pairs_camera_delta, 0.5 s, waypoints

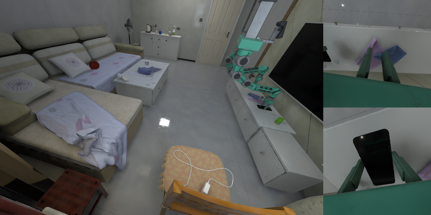R 1332 0 1521, -9 77 63, 24 -60 77, 74. L 1347 -325 1688, -7 78 62, 43 -54 72, 26. Base. Camera 1334, 9 -78 -63

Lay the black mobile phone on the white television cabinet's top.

R: position x=+7 y=+45 z=+32 rotation rx=-0.2 ry=+0.3 rz=-0.4 grip=-9 | L: position x=+0 y=+0 z=+0 rotation rx=+0.0 ry=-0.1 rz=+0.1 | base forward=+0 left=+0 turn_left=+0.0
